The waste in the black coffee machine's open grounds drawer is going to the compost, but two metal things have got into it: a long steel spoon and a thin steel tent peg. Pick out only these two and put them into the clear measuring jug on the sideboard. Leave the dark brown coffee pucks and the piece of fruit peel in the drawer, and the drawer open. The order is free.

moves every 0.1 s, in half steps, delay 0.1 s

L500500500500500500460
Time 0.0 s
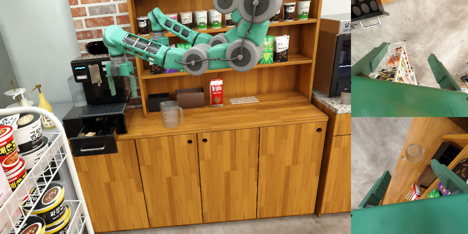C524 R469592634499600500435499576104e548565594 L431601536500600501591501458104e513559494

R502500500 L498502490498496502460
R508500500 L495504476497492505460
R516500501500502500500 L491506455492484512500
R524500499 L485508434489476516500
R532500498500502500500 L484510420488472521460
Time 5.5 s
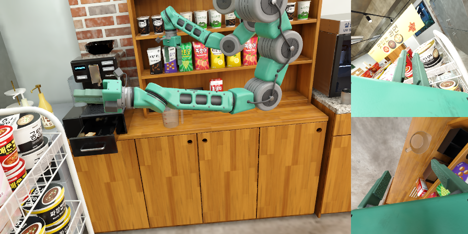C524 R487592633499600500439499579104e561565587 L415566434402486487481579558016e564589472

Re500498500 L567584428509502462500e523502522
L577590424512496459500
L587590424517490460500
L595584424521486461500
L602576427526482464500
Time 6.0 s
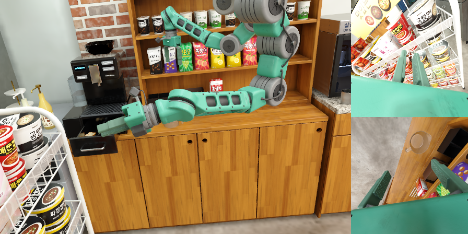C524 R487592633499600500439499579104e561565587 L435589414403522485506574566016e571589479

L605564431531476470500
L602550439532474475500
L596536449531472484500
L589524454530472488500
L580516462529472492500
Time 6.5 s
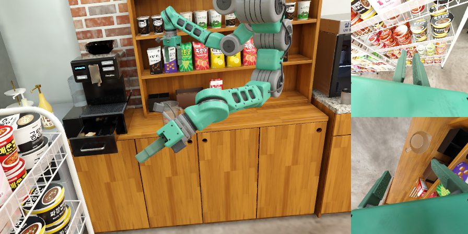C524 R487592633499600500439499579104e561565587 L463603397416548475504551586016e573585487

L571510468528474497500
L564506475526476499500
L555502479523476502500
L548500483519478502500
L542500486516482501500
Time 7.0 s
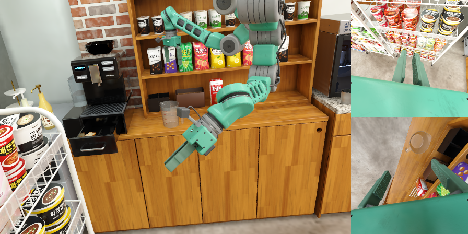C524 R487592633499600500439499579104e561565587 L481605390423556469483528594016e572582493

L537500489515486501500
L529500492511488502500
L522500496509490502500
L513498495506494501500
L507500497
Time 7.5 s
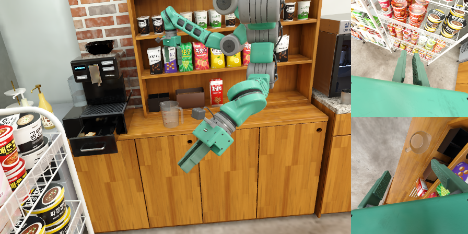C524 R487592633499600500439499579104e561565587 L489605388426558467472517594016e570580496

hold
hold
hold
hold
B500500496
B499501490
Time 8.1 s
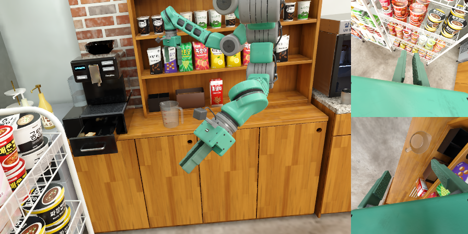C524 R487592633499600500439499579104e561565587 L490605388426559467472517594016e570580496

B499501482
B499501475
B499501469
B498502463
B497502456
